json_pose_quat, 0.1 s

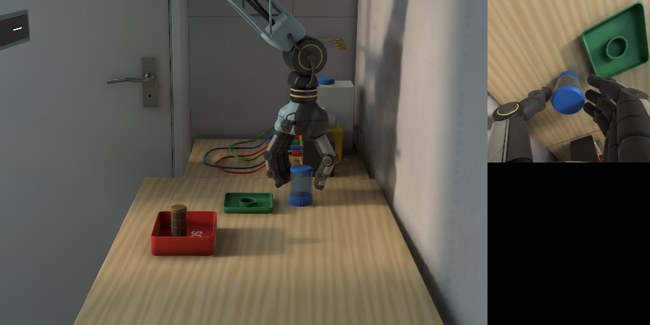R 877 6 60, 0 0 -100, -92 40 0, 62, tips 0 -44 176, 30 42 178, 0 42 178, -30 42 178. Base. Camera 953 -1756 585, -11 96 -27, 99 12 0
{"arm": {"position": [0.877, 0.006, 0.060], "rotation": [0.000, -0.549, 0.836, 0.002], "gripper": 0.062, "thumb": [0.000, -0.044, 0.176], "index": [0.030, 0.042, 0.178], "middle": [0.000, 0.042, 0.178], "ring": [-0.030, 0.042, 0.178]}, "base": [0.000, 0.000, 0.000]}

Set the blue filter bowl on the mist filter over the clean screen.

{"arm": {"position": [0.877, 0.006, 0.057], "rotation": [0.001, -0.549, 0.836, 0.001], "gripper": 0.061, "thumb": [0.000, -0.043, 0.176], "middle": [0.000, 0.041, 0.178]}}
